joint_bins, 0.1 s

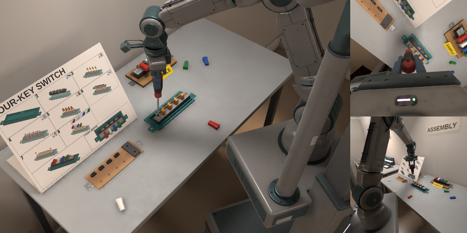R joints -39 23 19 99 -8 59 158, 356 396 210, 0 0 -100, 99 -13 0, 31. Torso joints 492. Base. Camera -538 646 1076, 63 -22 -75, -33 -95 1

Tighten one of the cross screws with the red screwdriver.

130 127 130 128 127 130 118 50 128 128 128 128
